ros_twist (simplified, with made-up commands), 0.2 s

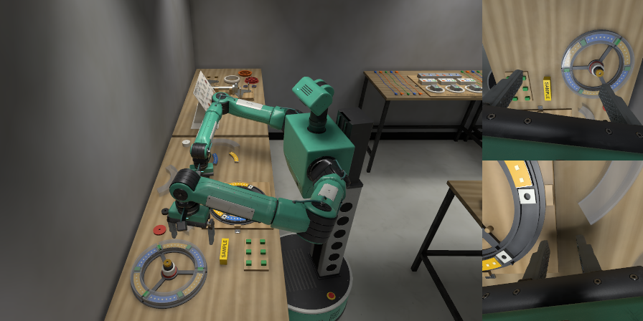R 566 -105 76, 0 0 -100, 100 -2 0, 39. L 619 458 339, 0 0 -100, 93 -38 0, 110. Base. Camera 577 1145 1104, -13 -80 -58, -99 17 -1

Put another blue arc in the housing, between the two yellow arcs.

right_twist: {linear: {x: 0.072, y: -0.212, z: 0.000}, angular: {x: 0.01, y: 0.00, z: -0.73}}
right_gripper: {position: 0.039}
left_twist: {linear: {x: 0.000, y: 0.000, z: 0.000}, angular: {x: 0.00, y: 0.00, z: 0.00}}
left_gripper: {position: 0.110}
cmd_vel: {linear: {x: 0.000, y: 0.000}, angular: {z: 0.00}}
